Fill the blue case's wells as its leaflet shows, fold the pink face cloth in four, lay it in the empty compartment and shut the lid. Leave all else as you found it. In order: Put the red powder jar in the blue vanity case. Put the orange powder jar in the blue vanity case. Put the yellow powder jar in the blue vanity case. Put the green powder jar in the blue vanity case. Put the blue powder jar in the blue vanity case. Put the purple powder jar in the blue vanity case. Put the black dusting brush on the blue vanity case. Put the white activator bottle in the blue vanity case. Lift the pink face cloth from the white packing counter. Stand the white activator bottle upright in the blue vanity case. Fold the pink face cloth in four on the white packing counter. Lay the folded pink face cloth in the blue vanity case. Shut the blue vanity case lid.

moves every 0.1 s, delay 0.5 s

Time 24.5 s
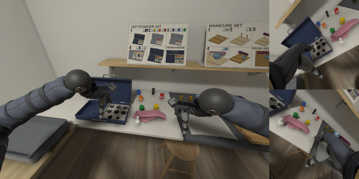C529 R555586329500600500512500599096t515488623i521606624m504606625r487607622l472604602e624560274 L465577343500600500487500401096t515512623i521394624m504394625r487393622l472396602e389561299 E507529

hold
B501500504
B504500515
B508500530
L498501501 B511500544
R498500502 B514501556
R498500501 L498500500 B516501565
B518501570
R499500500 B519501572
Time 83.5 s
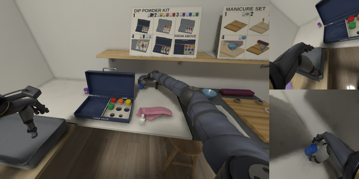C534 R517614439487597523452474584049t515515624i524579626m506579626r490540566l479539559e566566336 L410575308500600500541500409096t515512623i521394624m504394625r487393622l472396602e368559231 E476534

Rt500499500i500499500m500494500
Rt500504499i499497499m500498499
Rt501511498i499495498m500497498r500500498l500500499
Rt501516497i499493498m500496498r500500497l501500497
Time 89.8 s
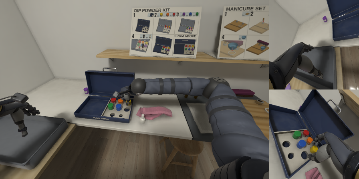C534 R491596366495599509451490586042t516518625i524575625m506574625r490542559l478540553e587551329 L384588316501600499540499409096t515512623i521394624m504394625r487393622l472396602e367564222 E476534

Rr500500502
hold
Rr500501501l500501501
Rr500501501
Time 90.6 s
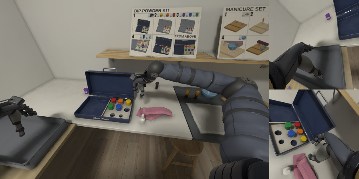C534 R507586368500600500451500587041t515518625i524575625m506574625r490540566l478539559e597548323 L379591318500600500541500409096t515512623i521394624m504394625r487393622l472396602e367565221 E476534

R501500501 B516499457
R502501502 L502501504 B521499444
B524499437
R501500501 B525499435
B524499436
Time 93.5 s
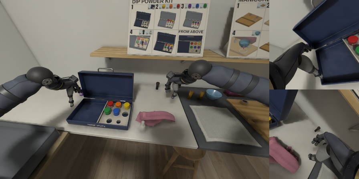C536 R554585358500600500483500599041t515518625i524575625m506574625r490540566l478539559e624547286 L416590354500600500508500400096t515512623i521394624m504394625r487393622l472396602e372564267 E496536

Li501500500r500505501
Lm501500500r500528499l501515506
Li502500500m502500500r501560477l505546502
Lr502557452l507562477
Lr505531449l506545454
Ll504516459
Ll501501482
hold
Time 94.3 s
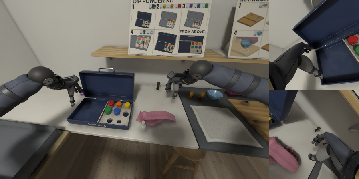C536 R555585358500600500484500599041t515518625i524575625m506574625r490540566l478539559e624547286 L417590355500600500507500400096t515512623i522394624m505394625r487414622l473406607e372564267 E496536

L498500501t500498501i501501501m500502500r500500499l500499497
L492499505501501500500r500500499l500499497
L486499509501502499500i500503501m500501500
L482501512501503499500t500488503i499507502m500507501r500500498l501500498
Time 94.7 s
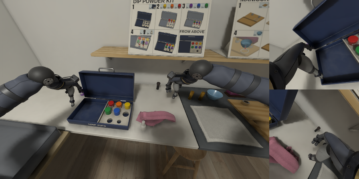C536 R555585358500600500484500599041t515518625i524575625m506574625r490540566l478539559e624547286 L417590355500600500507500400096t515512623i523394624m506394625r490460569l479462566e372564267 E496536

L480502515502504499500t500496501i500503500m500505500r500500499l500500499
L480502517502503499500t500487503i500502501m500505501r500500499l500500499
L480502518502502499500t500503499i501494498m500500499r500500501l500500501
L481503519503502500500t500501499i500497499m500502500
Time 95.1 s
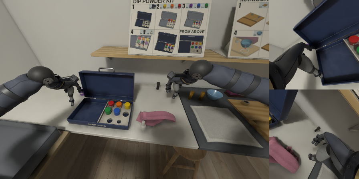C536 R554585358500600500484500599041t515518625i524575625m506574625r490540566l478539559e624547286 L415590356500600500507500400096t515511624i524396625m506395625r490460567l478461560e372564267 E496536

L482504520503502500500i500500499m500504499
L483504521503502500500t500499499i500504500
L485504522503502500500t500497500m500505500
L488504522503502500500t500496500i500503500
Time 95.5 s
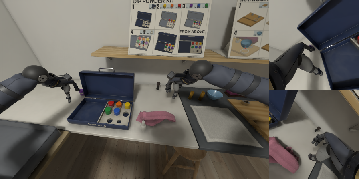C536 R555585358500600500484500599041t515518625i524575625m506574625r490540566l478539559e624547286 L406590363502600502502502400084t515501626i523403627m506401626r490460565l478461559e372565267 E496536

L492504522504502500500t500496500i500503500m501505501
L495504522504502501500t500497500i500503500m501504500
L497505523504502501500t500497500i500508500m500505500
L498505524503502501500t499497500i500503500
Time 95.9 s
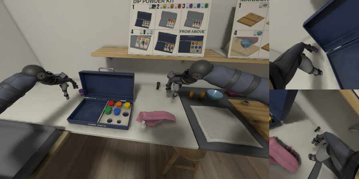C536 R555585358500600500484500599041t515518625i524575625m506574625r490540566l478539559e624547286 L398592372503600506498506400084t515502625i524403626m506405625r490460566l478461560e375566271 E496536

L498505525502503501500t499497500i500503500m500505500
L498504526501503501500t500497500i500503500
L498504527501503501500t500497500i500508500m500505500
L499505526501503501500t500497500i500502500
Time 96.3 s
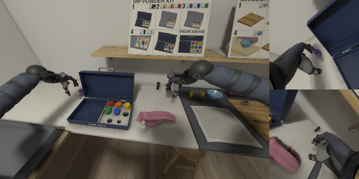C536 R555585358500600500484500599041t515518625i524575625m506574625r490540566l478539559e624547286 L395594382503599511495511401074t515498625i524407626m507411626r490460566l478461560e379568277 E496536

L499507523t500497500i500503500
L500510515501501501500t500497500i500503500
L500512507t500497500i500503500
L499507502t500497500
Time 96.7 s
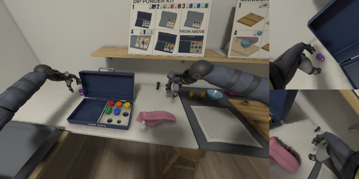C536 R555585358500600500484500599041t515518625i524575625m506574625r490540566l478539559e624547286 L394596391502599513491513401066t515495625i523412626m506415625r490460566l478461560e384568284 E496536

L499501501500500500500t500494499i500503499m500504499r500500499l500500499
L500500500t501484498i500508499m500509498r500500497l501500497
Lt500499500i500500499m500499500r500500501l501500500
L500502500i500498500m500497500r500500501l500500501
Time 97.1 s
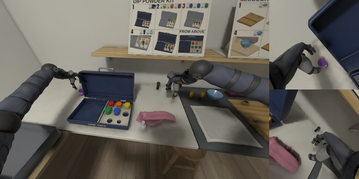C536 R554585358500600500484500599041t515518625i524575625m506574625r490540566l478539559e624547285 L394600401502599514488514402058t515491625i523418626m506419626r490460566l478461560e394567293 E496536

L500508500m500496501
L500515499t500502500e498504498
L500519499
L499519499t500499500i500501500m500501500
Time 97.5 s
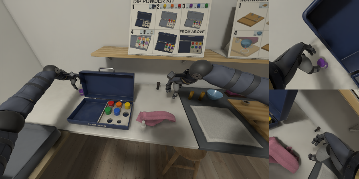C536 R555585358500600500484500599041t515518625i524575625m506574625r490540566l478539559e624547286 L393601402502599514488514402046t515483624i523422625m506423624r490460565l479461559e395567294 E496536

L500518499
L500513499
L500506500
hold
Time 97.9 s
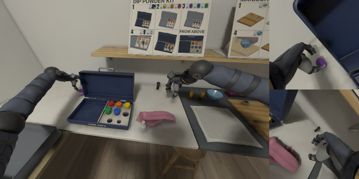C536 R555585358500600500484500599041t515518625i524575625m506574625r490540566l478539559e624547286 L394605402502599513488514402051t515486624i523420625m506420625r490460566l478461560e394568293 E496536

hold
Lt500495500i500505500m500505500
hold
Lt500495500i500505500m500505500
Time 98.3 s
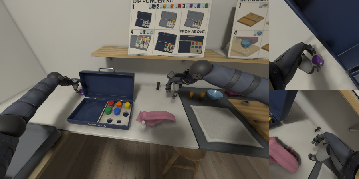C536 R555585358500600500484500599041t515518625i524575625m506574625r490540566l478539559e624547286 L393612401502599514488514402050t515486624i523421625m506421625r490460566l478461560e395572292 E496536

Lt500496500i500504500m500505500
Lt500496500i500504500m500505500
Lt500496500i500504500m500505500
Lt500495500i500504500m500505500
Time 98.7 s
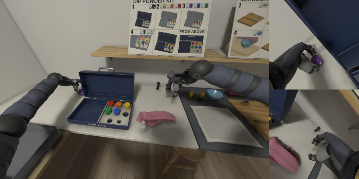C536 R555585358500600500484500599041t515518625i524575625m506574625r490540566l478539559e624547286 L393612401502599514488514402045t515483624i523424625m506423625r490460566l478461560e395572292 E496536

Lt500497500i500501500m500501500
Lt501492498i500502499m500503498r500500499l501500499
Lt501486497i499505499m500505498r500500497l501500497
L500496499t501485497i499506499m500507498
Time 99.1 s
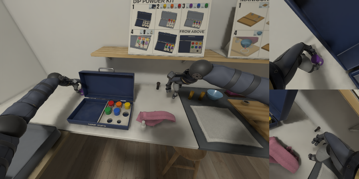C536 R555585358500600500484500599041t515518625i524575625m506574625r490540566l478539559e624547286 L393612401502599514488514402035t515479625i523429625m506429625r490460566l478461560e395572292 E496536

L500486497i499508499m500508498r500500497l501500497
L500477490501500499500t501486497r500500497
L500474474r500500497l500500498
L501475460501500498500r500500497l500500498
L503475453501500497500
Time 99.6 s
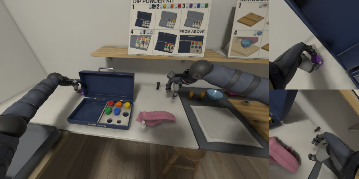C536 R555585358500600500484500599041t515518625i524575625m506574625r490540566l478539559e624547286 L393612401502599514488514402032t515477624i524429625m506430625r490460564l479461558e394572292 E496536

L509476453501501497500r500499497l500499498e468493459
L520479455
L531484459498501499500
L540489465497501499500r499499499l500499498
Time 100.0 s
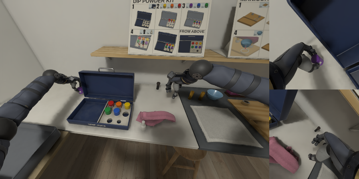C536 R554585358499600500484500599041t515518625i524575625m506574625r490540566l478539559e624547285 L393603394502599515488515402031t515477625i524430626m507431625r490460560l479461555e384571282 E496536

L546493470496501499500
L548495473496501500500
L549495475496501500500r500498499l500499500
L550495478497501500500e506498512
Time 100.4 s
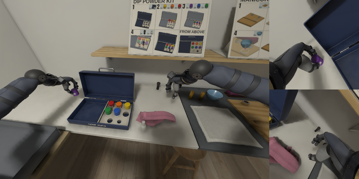C536 R555585358500600500484500599041t515518625i524575625m506574625r490540566l478539559e624547286 L400594375505599516488517402031t515477625i524430626m507431625r490460557l479460553e373568267 E496536

L551496480498501500500e509497517
L553497483498501500500
L553499486498500500500
L554499490
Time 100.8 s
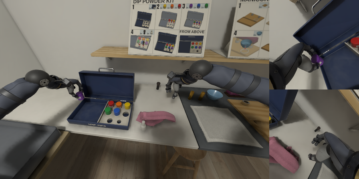C536 R555585358500600500484500599041t515518625i524575625m506574625r490540566l478539559e624547286 L419590362505599512487512402031t515477625i524430626m507431625r490459557l478459551e373568267 E496536

L554501491
L554504491500500501500
L553508491501499501500
L552513491502499501500e534505528
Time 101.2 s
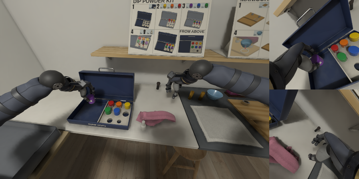C536 R555585358500600500484500599041t515518625i524575625m506574625r490540566l478539559e624547286 L442589353505599509486509401031t515477625i524430626m507431625r490457556l478458551e378567276 E496536

L549518492503499501500
L543521493504500501500
L533524495503500501500
L516523497
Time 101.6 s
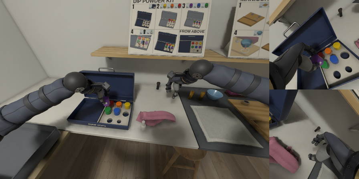C536 R555585358500600500484500599041t515518625i524575625m506574625r490540566l478539559e624547286 L462589350504600508486509401031t515477625i524430626m507431625r490457556l478458551e387569287 E496536

L504519499
L499510500
hold
hold
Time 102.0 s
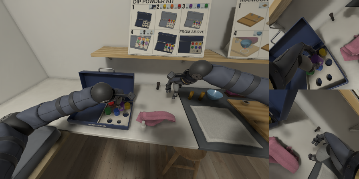C536 R554585358500600500484500599041t515518625i524575625m506574625r490540566l478539559e624547286 L483597347502599513487513402031t515477625i524430626m507431625r490457556l478458551e402573297 E496536

hold
hold
hold
hold
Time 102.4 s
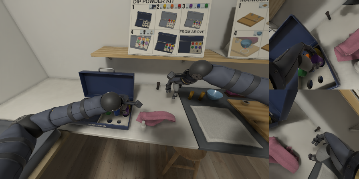C536 R555585358500600500484500599041t515518625i524575625m506574625r490540566l478539559e624547286 L487605346502599514487514402031t515477625i524430626m507431625r490457556l478458551e405578298 E496536

L500501499
L500503499
L500505499
L499506499
L500508499
L500509500
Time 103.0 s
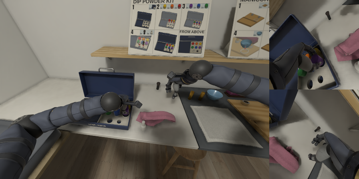C536 R555585358500600500484500599041t515518625i524575625m506574625r490540566l478539559e624547286 L487605346502599514487514402031t515477625i524430626m507431625r490457556l478458551e405578298 E496536

L500509500
L500508500e499502499
L500505500e499499500
hold
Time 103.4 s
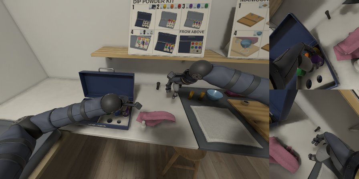C536 R555585358500600500484500599041t515518625i524575625m506574625r490540566l478539559e624547286 L487607346502599514487514402031t515477625i524430626m507431625r490457556l478458551e405579297 E496536

hold
hold
R502501507 Lt500493499i500504499m500504499
R505503515501500499500m500501500 L500498500t501500500i500501500m500501500
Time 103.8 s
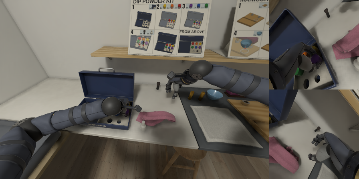C536 R555585358500600500484500599041t515518625i524575625m506574625r490540566l478539559e624547286 L487611346502599514487514402031t515477625i524430626m507431625r490457556l478458551e405581297 E496536

R507508527502500498500 L499490500t500501500i500498500m500498500
R509513537504500498500t500499500i499501500 L496480500t500502500i500497500m500497500
R506515542507499499500 L482478500499499500500t500503500i500496500m500496500
R503515544511499500500i500501500m500501500 L467481500498498500500t500504500i500496500m500496500
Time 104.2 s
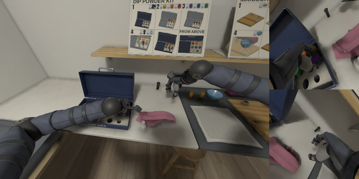C536 R555585358500600500484500599041t515518625i524575625m506574625r490540566l478539559e624547286 L487611346502599514487514402031t515477625i524430626m507431625r490457556l478458551e405580297 E496536

R499514544513499501500e489509513 L455485501498498501500t500502500i500498500r500502504l501502503
R497514545513499501500i500501500e488508513 L449487501497498501500r500501504l500501503
R495512545514499501500 L447488501497498500500r500502507l500502505e462485470
R493510545516499501500t500499500m500501500 L448488501497498500500t500499500l500501503e466486469
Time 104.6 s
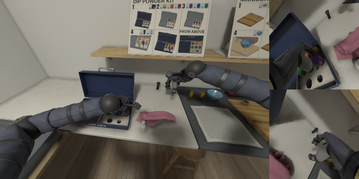C536 R558590373502600506483495598043t515518625i523575625m506575625r490540566l478539559e620550291 L484605346502599513488513402037t515480625i524427626m507428626r490457556l478458551e402577296 E496536

R492507545516498502500 L448487501498498500500r500501505e470488468
R491505545514497502500i500501500 L448488501497498500500r500500502l501500502
R492498542508495504500 L447488501497498501500r500500502
R494493536502494505500 L447488501497498501500
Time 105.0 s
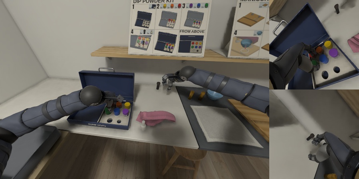C536 R557595394500597524482477595044t515518625i524576625m506576625r490540566l478539559e614553297 L463598346501600510491510401042t515482625i524425626m507425626r490459561l478460555e387572286 E496536

R497495524500495504500 L448487501498498500500l500500502
R498503512 L448487500498498500500
R500506504500499501500 L449488500497498500500
L452488501497498500500
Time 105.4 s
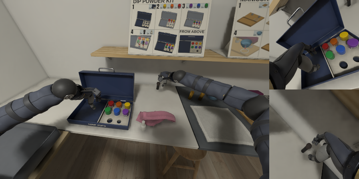C536 R553597413495592540478460589045t515517625i524577625m506577625r490540566l478539559e605558305 L440593346500600506494506400041t515481625i524425626m507425626r490460565l479460558e375567272 E496536

L461491501498498501500
R500499500 L473494500
L487497500499499500500
hold
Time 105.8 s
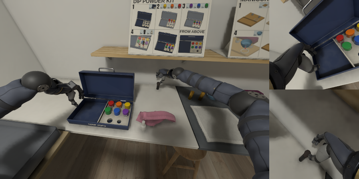C536 R552598420490591539476460588045t515517625i524577625m506577625r490540566l478539559e599558308 L418588346500600502497502400041t515481625i524425626m507425626r490460566l478461560e369563260 E496536

hold
hold
hold
R500506500i500499500
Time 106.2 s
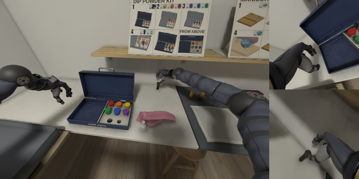C536 R552598420489591539476459588045t515517625i524577625m506577625r490540566l478539559e599558308 L406585346500600500498500400041t515481625i524425626m507425626r490460566l478461560e367562256 E496536

R500512500t500502500
R500516501t500501500m500499500
R500517501m500500501
R500516500i500499500m500498500
